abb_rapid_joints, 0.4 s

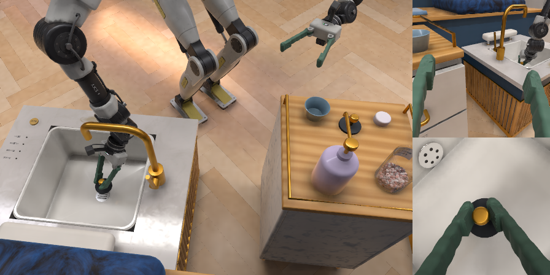R joints 56 53 -95 67 -15 -51 -1, 281 -681 95, 8 -61 -79, -99 -12 -1, 17. L joints 67 45 -76 96 -6 31 -153, 485 47 433, 15 -99 -7, -98 -14 -14, 124. Torso joints 268. Camera 943 -703 1191, -44 34 -83, 62 78 -1
T_ROB_R: MoveAbsJ [56.4,53.1,-94.8,67.0,-14.7,-50.8,-0.5], vmax, fine, tool0;
T_ROB_R: g_MoveTo 17.2;
T_ROB_L: MoveAbsJ [67.0,45.0,-76.4,95.6,-6.4,31.3,-152.9], vmax, fine, tool0;
T_ROB_L: g_MoveTo 124.0;
Set_torso [268.3];

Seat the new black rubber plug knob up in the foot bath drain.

T_ROB_R: MoveAbsJ [54.1,44.3,-92.9,47.8,-14.0,-40.6,-1.1], vmax, fine, tool0;
T_ROB_R: g_MoveTo 1.2;
T_ROB_L: MoveAbsJ [66.9,44.9,-76.4,95.6,-6.4,31.5,-152.9], vmax, fine, tool0;
